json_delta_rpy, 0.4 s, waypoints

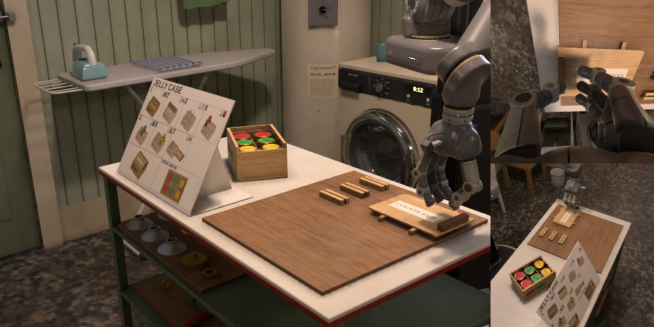R 356 567 90, 1 -7 -100, 30 -95 8, 18, tips 0 -23 174, 30 18 177, 0 18 177, -30 18 177. Base. Camera 1110 1615 610, -27 -91 -33, -95 29 -4

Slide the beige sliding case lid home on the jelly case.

{"arm": {"position": {"x": -6.4, "y": 15.6, "z": -11.0}, "rotation": {"roll": 0.5, "pitch": -0.2, "yaw": 0.3}, "grip": 0.15, "thumb": {"thumb_x": 0.0, "thumb_y": -1.6, "thumb_z": 1.1}, "index": {"index_x": 0.0, "index_y": 3.4, "index_z": 1.0}, "middle": {"middle_x": 0.0, "middle_y": 3.1, "middle_z": 1.0}, "ring": {"ring_x": 0.0, "ring_y": 3.1, "ring_z": 1.0}}, "base": {"forward": 0.2, "left": 0.0, "turn_left": 0.0}}
